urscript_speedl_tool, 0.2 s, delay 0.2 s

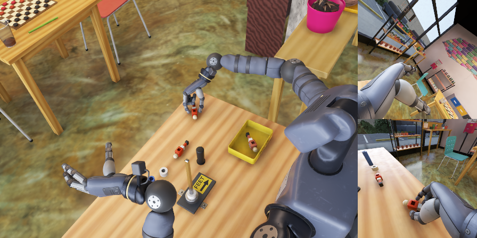R -37 1060 945, 2 83 -56, -100 0 -3, 19, tips 15 23 125, 15 70 125, 7 43 74, -10 40 66, -22 40 60. L -297 680 468, -51 4 86, 86 -2 51, 96, tips 15 12 123, 21 -106 124, 4 -106 125, -13 -107 122, -28 -104 102. Camera 1082, -7 76 65, 100 10 0

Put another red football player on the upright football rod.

speedl(in_tool([0.000, 0.000, 0.000, 0.00, 0.00, 0.00]), a=5) # right
rq_move(235) # right
set_thumb([0.000, 0.015, 0.000]) # right
set_index([0.003, -0.017, 0.000]) # right
set_middle([0.000, 0.000, 0.000]) # right
set_ring([0.000, 0.000, 0.000]) # right
set_little([0.000, 0.000, 0.000]) # right
speedl(in_tool([0.000, 0.000, 0.000, 0.00, 0.00, 0.00]), a=5) # left
rq_move(0) # left
set_thumb([0.000, 0.000, 0.000]) # left
set_index([0.000, 0.000, 0.000]) # left
set_middle([0.000, 0.000, 0.000]) # left
set_ring([0.000, 0.000, 0.000]) # left
set_little([0.000, 0.000, 0.000]) # left
